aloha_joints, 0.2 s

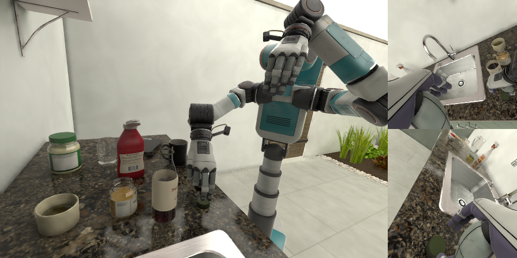R joints 63 20 -46 75 54 -73 -4, 663 -56 59, 0 0 -100, 77 64 0, 50, tips 15 15 122, 23 80 123, 6 81 123, -8 31 78, -18 32 71. L joints 93 21 -50 94 55 -113 53, 561 58 345, 0 0 -100, -100 0 0, 93, tips 15 10 122, 21 -103 119, 4 -105 123, -13 -106 119, -28 -102 98. Torso joints 421. Camera 1064 165 355, -80 -54 -26, -58 81 7
[1.631, 0.366, -0.867, 1.643, 0.960, -1.980, 0.932, 1.00, 0.015, 0.010, 0.122, 0.021, -0.103, 0.119, 0.004, -0.105, 0.123, -0.013, -0.106, 0.119, -0.028, -0.102, 0.098, 1.100, 0.356, -0.802, 1.303, 0.948, -1.271, -0.061, 0.54, 0.015, 0.015, 0.122, 0.023, 0.080, 0.123, 0.006, 0.081, 0.123, -0.008, 0.031, 0.078, -0.018, 0.032, 0.071, 0.421]

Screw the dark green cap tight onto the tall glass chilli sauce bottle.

[1.631, 0.366, -0.867, 1.644, 0.960, -1.981, 0.932, 1.00, 0.015, 0.010, 0.122, 0.021, -0.103, 0.119, 0.004, -0.105, 0.123, -0.013, -0.106, 0.119, -0.028, -0.102, 0.098, 1.089, 0.357, -0.803, 1.302, 0.943, -1.261, -0.064, 0.54, 0.015, 0.015, 0.122, 0.024, 0.081, 0.123, 0.006, 0.081, 0.123, -0.008, 0.032, 0.077, -0.018, 0.032, 0.071, 0.421]
